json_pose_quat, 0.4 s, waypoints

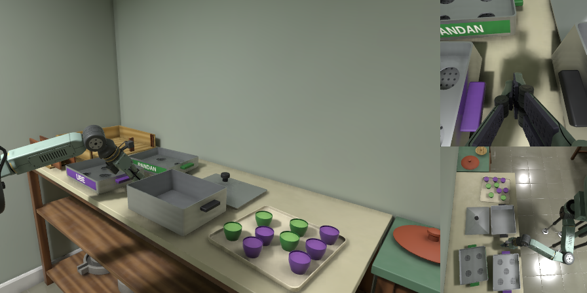R 712 309 54, 63 12 -77, 19 -98 0, 0. Base. Camera 265 -701 485, 63 73 -27, 76 -64 2
{"arm": {"position": [0.712, 0.309, 0.054], "rotation": [0.031, -0.936, -0.088, -0.340], "gripper": 0.000}, "base": [0.000, 0.000, 0.000]}

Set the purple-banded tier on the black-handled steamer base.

{"arm": {"position": [0.691, 0.367, 0.117], "rotation": [0.030, -0.936, -0.086, -0.341], "gripper": 0.045}}
